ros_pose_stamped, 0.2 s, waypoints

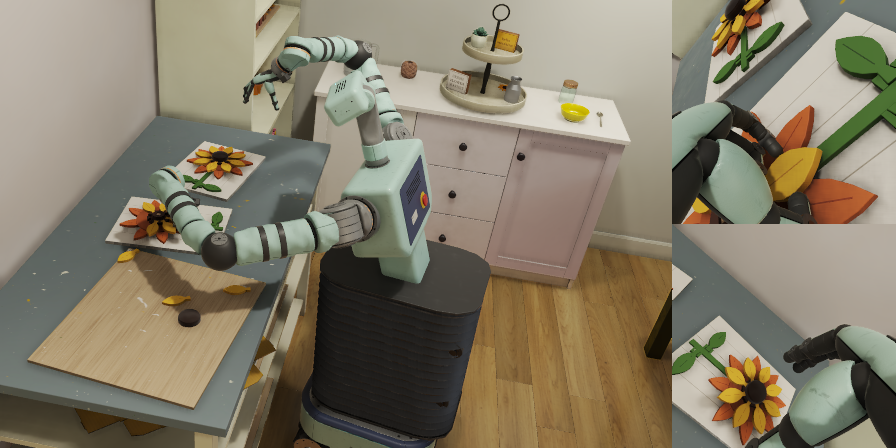R 516 -111 299, 0 0 -100, 100 0 0, 81, tips 13 -10 103, 18 89 104, 3 90 105. L 624 185 23, -1 5 -100, -35 94 5, 23, tips 13 -15 91, 14 -62 92, 5 -38 54. Base. Camera -250 1630 1173, 23 -80 -56, -94 -34 10
right_pose: {position: {x: 0.5162, y: -0.1114, z: 0.2993}, orientation: {x: -0.707, y: -0.707, z: 0.001, w: 0.002}}
right_gripper: {position: 0.0806}
right_thumb: {thumb_x: 0.0127, thumb_y: -0.0104, thumb_z: 0.1033}
right_index: {index_x: 0.0178, index_y: 0.0890, index_z: 0.1043}
right_middle: {middle_x: 0.0034, middle_y: 0.0896, middle_z: 0.1053}
left_pose: {position: {x: 0.6235, y: 0.1853, z: 0.0230}, orientation: {x: 0.176, y: -0.984, z: -0.027, w: 0.002}}
left_gripper: {position: 0.0227}
left_thumb: {thumb_x: 0.0132, thumb_y: -0.0147, thumb_z: 0.0909}
left_index: {index_x: 0.0139, index_y: -0.0622, index_z: 0.0916}
left_middle: {middle_x: 0.0053, middle_y: -0.0379, middle_z: 0.0542}
base: {forward: 0.0000, left: 0.0000, turn_left: 0.000}

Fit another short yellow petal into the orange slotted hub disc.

right_pose: {position: {x: 0.5161, y: -0.1113, z: 0.2993}, orientation: {x: -0.707, y: -0.707, z: 0.000, w: 0.001}}
right_thumb: {thumb_x: 0.0126, thumb_y: -0.0103, thumb_z: 0.1033}
left_pose: {position: {x: 0.6235, y: 0.1846, z: 0.0228}, orientation: {x: 0.176, y: -0.984, z: -0.027, w: 0.002}}
left_gripper: {position: 0.0230}
left_thumb: {thumb_x: 0.0133, thumb_y: -0.0153, thumb_z: 0.0909}
left_index: {index_x: 0.0139, index_y: -0.0628, index_z: 0.0916}
left_middle: {middle_x: 0.0053, middle_y: -0.0372, middle_z: 0.0588}
base: {forward: -0.0001, left: -0.0005, turn_left: 0.000}
